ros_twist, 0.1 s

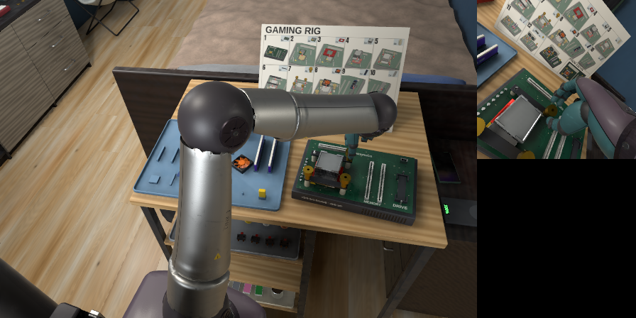R 553 -205 120, -2 -1 -100, 99 11 -2, 29, tips 15 25 125, 24 69 125, 6 69 125, -10 40 66, -21 39 60. Base. Camera -109 -193 774, 62 28 -73, 33 -94 -8

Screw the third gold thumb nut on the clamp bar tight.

twist: {linear: {x: 0.002, y: -0.005, z: 0.002}, angular: {x: -0.01, y: 0.01, z: 1.93}}
gripper: {position: 0.029}
thumb: {thumb_x: 0.000, thumb_y: 0.000, thumb_z: 0.000}
index: {index_x: 0.000, index_y: 0.000, index_z: 0.000}
middle: {middle_x: 0.000, middle_y: 0.000, middle_z: 0.000}
ring: {ring_x: 0.000, ring_y: 0.000, ring_z: 0.000}
little: {little_x: 0.000, little_y: 0.000, little_z: 0.000}
cmd_vel: {linear: {x: 0.000, y: 0.000}, angular: {z: 0.00}}
